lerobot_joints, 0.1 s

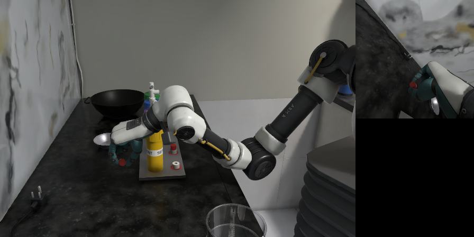R joints 28 15 105 -14 -88 12, 541 -399 104, 8 -32 -95, 91 -37 20, 7, tips 16 31 124, 15 62 125, 7 45 64, -10 42 57, -22 41 52. Torso joints 323. Base. Camera 754 270 503, -46 -81 -37, -87 50 0
{"j1.pos": 28.4, "j2.pos": 15.2, "j3.pos": 104.9, "j4.pos": -13.8, "j5.pos": -88.1, "j6.pos": 12.0, "grip.pos": 7, "thumb_x.pos": 15.5, "thumb_y.pos": 31.3, "thumb_z.pos": 124.4, "index_x.pos": 15.4, "index_y.pos": 61.8, "index_z.pos": 125.2, "middle_x.pos": 6.6, "middle_y.pos": 44.8, "middle_z.pos": 63.6, "ring_x.pos": -10.1, "ring_y.pos": 41.9, "ring_z.pos": 57.0, "little_x.pos": -21.6, "little_y.pos": 41.2, "little_z.pos": 51.7, "t1.pos": 322.7, "forward.pos": 0.0, "left.pos": 0.0, "turn_left.pos": 0.0}

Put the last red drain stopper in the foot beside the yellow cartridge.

{"j1.pos": 21.5, "j2.pos": 14.9, "j3.pos": 113.4, "j4.pos": -14.0, "j5.pos": -85.1, "j6.pos": 29.9, "grip.pos": 0, "thumb_x.pos": 16.3, "thumb_y.pos": 37.9, "thumb_z.pos": 122.9, "index_x.pos": 16.3, "index_y.pos": 55.5, "index_z.pos": 123.4, "middle_x.pos": 6.6, "middle_y.pos": 44.8, "middle_z.pos": 64.7, "ring_x.pos": -10.6, "ring_y.pos": 42.8, "ring_z.pos": 56.6, "little_x.pos": -21.2, "little_y.pos": 41.0, "little_z.pos": 51.7, "t1.pos": 322.6, "forward.pos": -0.1, "left.pos": 0.2, "turn_left.pos": 0.0}
